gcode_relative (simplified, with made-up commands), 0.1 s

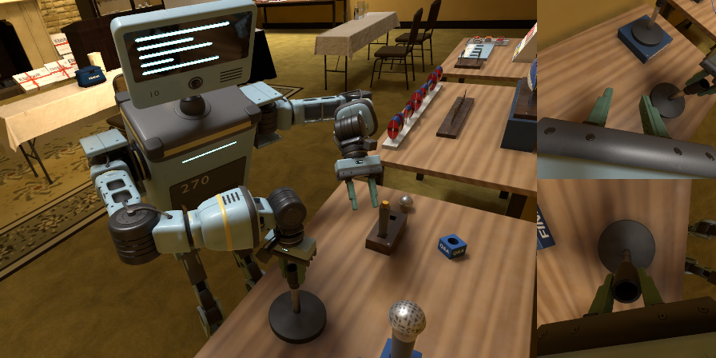R 509 11 946, 0 0 -100, -91 -42 0, 34. L 518 246 1049, 61 -36 -70, -50 -87 0, 41. Base. Camera 1002 -315 1600, -73 43 -53, 56 82 -11

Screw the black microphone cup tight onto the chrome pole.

T1 G91 G1 X0.0 Y0.1 Z0.0 A-0.4 B0.1 C-12.2 S29.2
